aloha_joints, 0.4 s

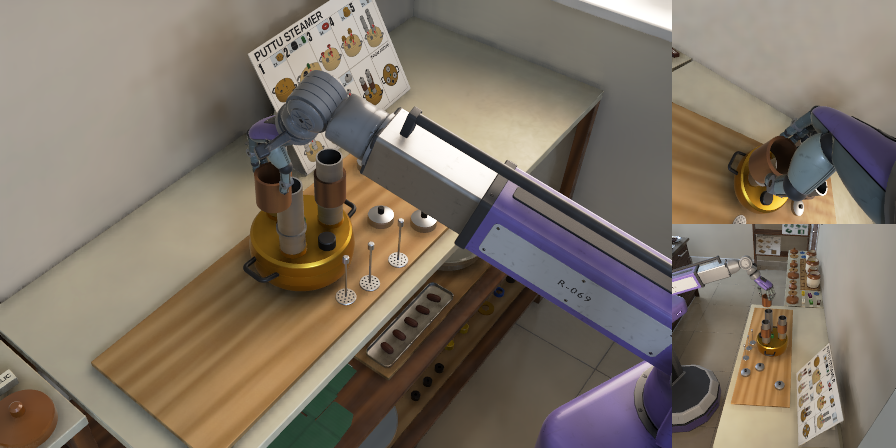R joints -31 106 137 -13 -72 22, 663 345 331, 0 0 -100, 98 17 0, 53, tips 15 14 122, 21 82 123, 4 82 123, -13 75 119, -28 77 107. Torso joints 700. Base. Camera -201 689 1148, 62 -33 -71, -48 -88 -1
[-0.547, 1.854, 0.137, -0.227, -1.252, 0.380, 0.57, 0.015, 0.014, 0.122, 0.021, 0.082, 0.123, 0.004, 0.082, 0.123, -0.013, 0.075, 0.119, -0.028, 0.077, 0.107, 0.700, 0.000, 0.000, 0.000]

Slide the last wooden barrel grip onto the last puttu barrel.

[-0.463, 1.863, 0.148, -0.181, -1.243, 0.295, 0.41, 0.014, 0.030, 0.119, 0.021, 0.072, 0.122, 0.004, 0.072, 0.121, -0.013, 0.075, 0.119, -0.028, 0.077, 0.107, 0.700, 0.000, 0.000, 0.000]
